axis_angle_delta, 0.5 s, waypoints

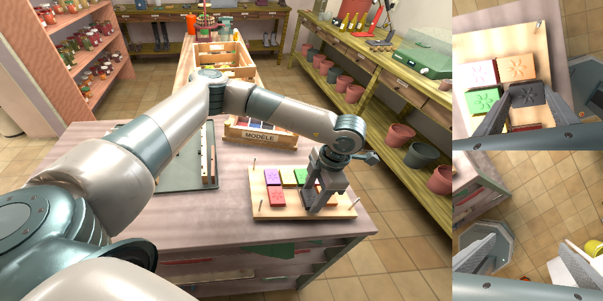R 432 -380 1031, 0 0 -100, 0 -100 0, 128. L 546 17 883, -1 0 -100, -82 -57 0, 65. Base. Head 34 45. Camera 123 44 1426, 58 40 -71, 56 -83 0

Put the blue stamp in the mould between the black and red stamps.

right position: 0.0 0.0 0.0; rotation: -0.67 -0.74 -0.06 0.1
left position: 0.1 0.0 0.0; rotation: 0.65 -0.76 0.00 1.5; gripper: 8.0
base: 0.0 0.0 0.0
